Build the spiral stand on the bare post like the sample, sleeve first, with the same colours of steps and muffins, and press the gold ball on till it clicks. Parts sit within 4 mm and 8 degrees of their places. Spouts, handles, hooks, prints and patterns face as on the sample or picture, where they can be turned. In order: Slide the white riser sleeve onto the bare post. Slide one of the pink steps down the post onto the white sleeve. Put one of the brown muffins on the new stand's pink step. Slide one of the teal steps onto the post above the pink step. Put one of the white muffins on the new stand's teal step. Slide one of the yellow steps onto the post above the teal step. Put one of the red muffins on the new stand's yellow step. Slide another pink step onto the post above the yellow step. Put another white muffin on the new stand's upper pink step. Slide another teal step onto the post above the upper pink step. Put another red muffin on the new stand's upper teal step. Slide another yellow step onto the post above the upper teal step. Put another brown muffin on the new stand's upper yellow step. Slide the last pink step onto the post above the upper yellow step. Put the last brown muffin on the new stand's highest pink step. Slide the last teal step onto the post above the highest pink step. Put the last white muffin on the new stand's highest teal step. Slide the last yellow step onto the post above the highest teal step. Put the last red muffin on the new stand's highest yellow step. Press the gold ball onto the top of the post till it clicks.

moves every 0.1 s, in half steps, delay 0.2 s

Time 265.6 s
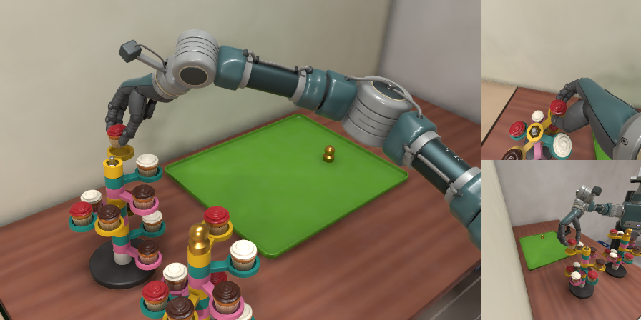C534 R450626458460589477450499587031t515523624i524570625m507569625r490542557l478541553e563606450

R502518499
R502524499
R501518497e501504502
R503512497
R504504499
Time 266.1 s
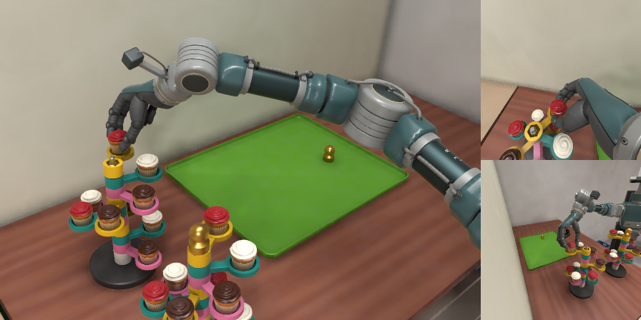C534 R450630458459588476449500586031t515523624i524570625m507569625r490542557l478541553e564608451

hold
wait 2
Rt500503500i500498500m500499500
Rt501500500i500500501m500499500
Rt500499500i500501500m500501500
Rt500498500i500502500m500502500
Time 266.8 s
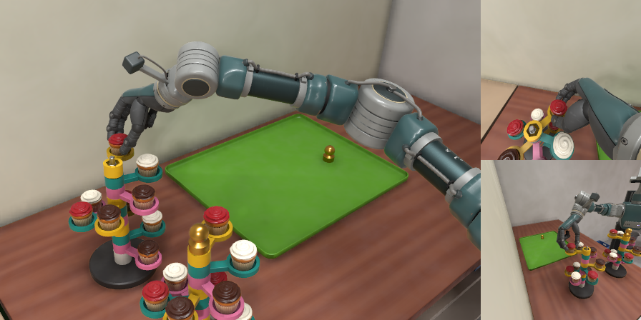C534 R450631459459588476449500586031t515523625i524570625m507569625r490542557l478541553e565608451

Rt500498500i500502499m500503500
Rt500497500i500503500m500503500
Rt500492500i500508500m500508500r500499502l500499502
Rm500508500r500499504l500499504
Rl500500503
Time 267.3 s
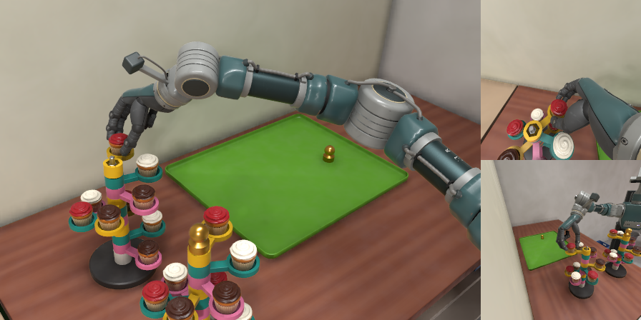C534 R450631459459588476449500586037t516520625i524573625m507572625r490542557l478541553e565608451

Rl500500503
Rr500500502
hold
R503490497r500500502l501500501
R503476497r500500502
R507464502500502500500l501500501
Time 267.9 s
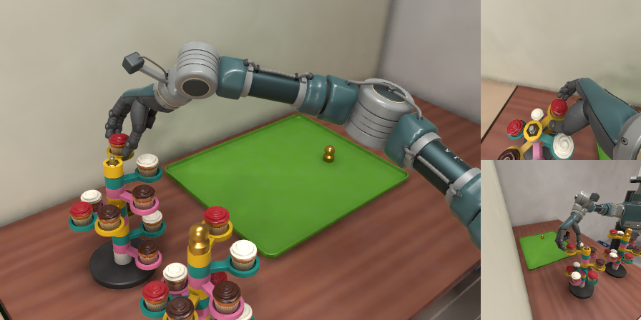C534 R450631459459588476449500586052t515513625i524580626m507580625r490541562l478540557e565608451

R516458509502506499500r500500502l500499501
R537466524501516497500
R562478545502526495500r500499501l500499501
R582494563503534492500r500499501
R589510569503536490500e546496525
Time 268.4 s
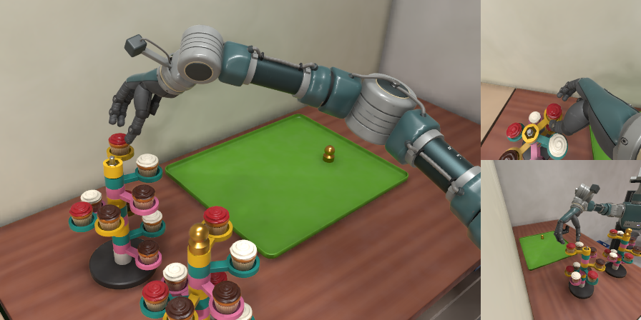C534 R455623462458589480456500590052t515513625i524580626m507580625r490541565l478539559e568605453

R586522568503538490500
R582530567503538490500
R580536568502538489500
R578540571500536489500
R578540569500536489500
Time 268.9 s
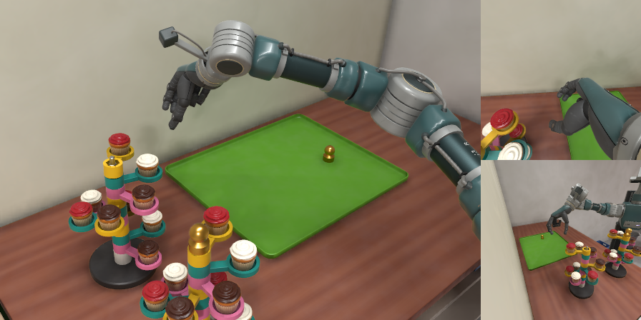C534 R474627479460592494484499599052t515513625i524580626m507580625r490540566l478539559e578606458

R578536571500538489500
R577534571500538489500e523508508
R577534573498538490500
R578532571498538490500
R580536570496538491500
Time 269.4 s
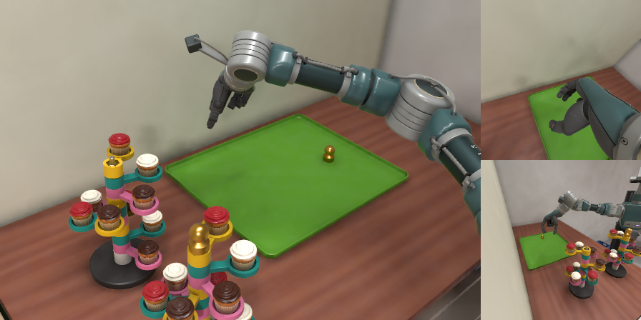C534 R496638500470595507520499598052t515513625i524580626m507580625r490540566l478539559e587610462

R581536565496538491500
R585538564496538491500
R587540559496538491500
R590542556495536491500
R590544549495534493500
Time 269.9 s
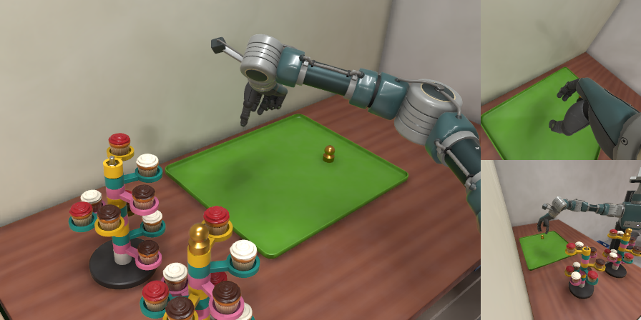C534 R514646517480597511548500588052t515513625i524580626m507580625r490540566l478539559e591613463

R593546546495534493500e519512505
R592548544495534493500e516508502
R593548541493534494500
R594548539493532494500
R595550536493532494500
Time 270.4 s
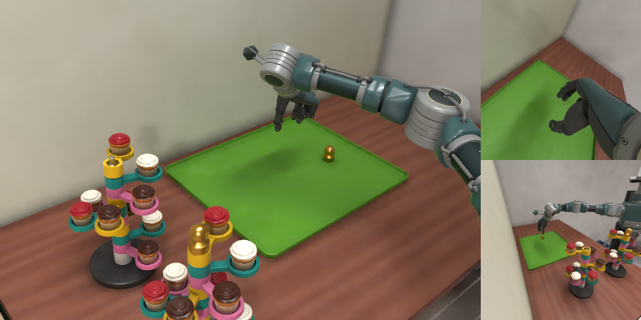C534 R537659530490599511573500569052t515513625i524580626m507580625r490540566l478539559e597616465

R589548532494530496500
R577542528495526498500
R561534519497520497500
R541528512497514497500
R523518504
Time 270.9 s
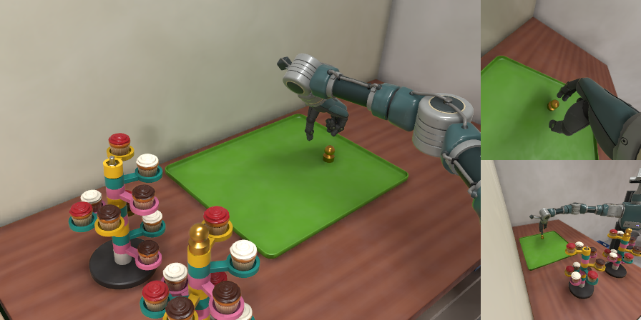C534 R560671540496600508588500547052t515513625i524580626m507580625r490540566l478539559e600621465

R508508499500502500500
hold
hold
R502498495
hold
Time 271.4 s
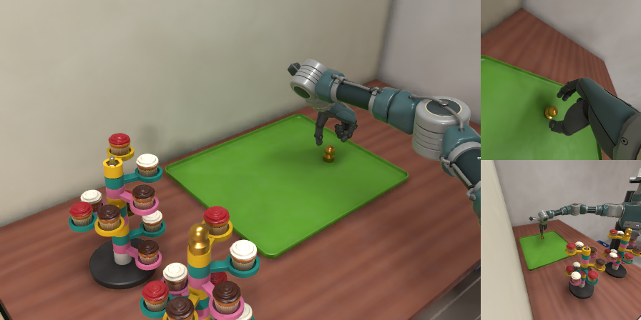C534 R565676542498600506591500541052t515513625i524580626m507580625r490540566l478539559e599622465

hold
R501510497t500505500i500495500m500495500
R501522497
R502534495t499505500i500495500m500495500
R502540495m500499500
R503534497t500506499i499496499m499497499r500501498l501500499
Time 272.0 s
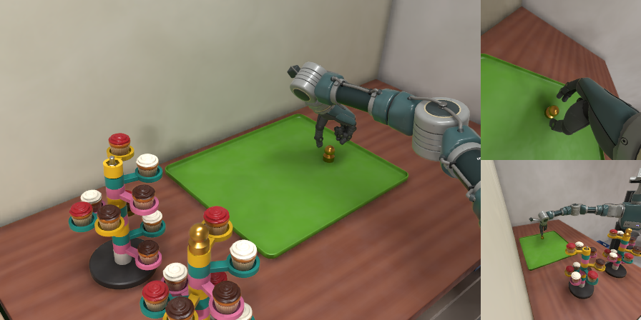C534 R565679542498600506591499541044t516517625i524576626m507576625r490540566l478539559e599623465

R501524497t500501499i500499499m499500500r499500500l501500500
R500510496m500499501r500500501
R502502495m500500501r500500501l500500501
hold
R503498497t500500501i500501501
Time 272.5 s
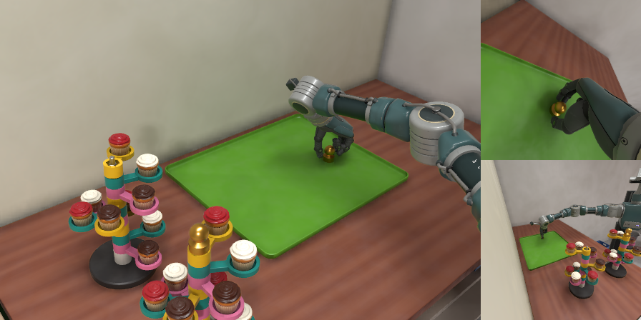C534 R565686542498600506591499541038t515520624i524573625m506574625r490540566l479539559e598625465

hold
hold
Rt500503500i500497500m500497500
R500500496t500508500i500491500m500491500
Rt500513500i500487500m500487500
Rt500512500i500488500m500489500
